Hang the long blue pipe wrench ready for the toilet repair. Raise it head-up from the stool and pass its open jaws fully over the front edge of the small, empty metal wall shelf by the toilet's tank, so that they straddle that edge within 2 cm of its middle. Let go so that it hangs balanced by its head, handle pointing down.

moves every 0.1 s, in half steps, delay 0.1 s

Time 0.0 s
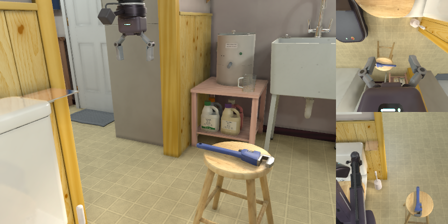C519 R480520409500600500408500540070e504471401

hold
R502500511501496498500
R505500528502490497500
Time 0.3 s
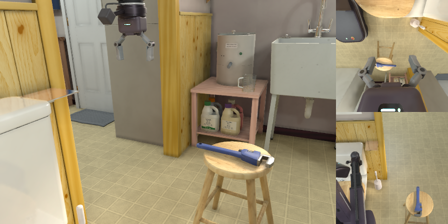C519 R480520409500600500408500539070e504471401

R511500548503482495500
R515500563504476493500
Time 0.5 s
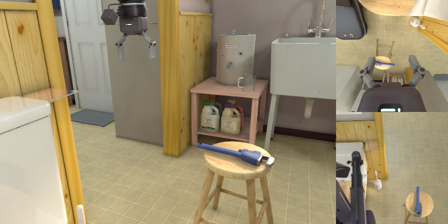C519 R481520413502600501406501535070e504471403

R522498575505472489500
R526498583506468487500
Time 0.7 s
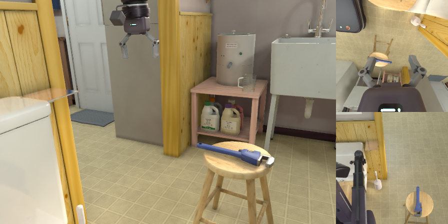C519 R483520420504600503403503525070e504471408

R529498590505466486500
R532496592503466485500
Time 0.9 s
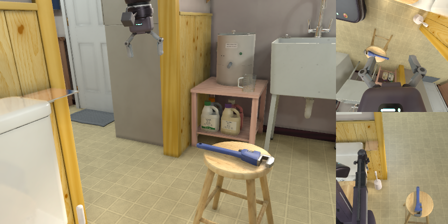C519 R486520430509599506401508513070e505471415

R534496588502466487500
R537496585500466486500
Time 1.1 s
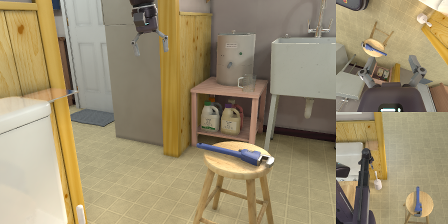C519 R489520440513599508401513501070e505471423

R540494587500468483500
R541494586500468483500
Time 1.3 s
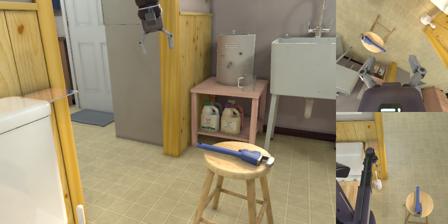C519 R494519449518598509403519488070e507471430

R545494584497468483500
R548492583495468482500
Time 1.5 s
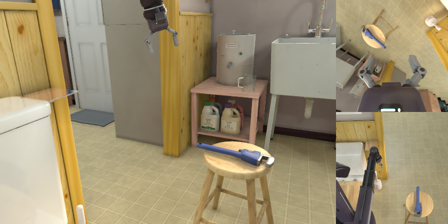C519 R498519459523597511406525476070e508471438

R549492584493468481500
R552492581492468480500
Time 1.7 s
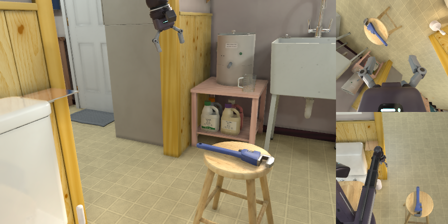C519 R504518468528595512412530464070e510471445

R555492579491470482500
R555492576490470483500
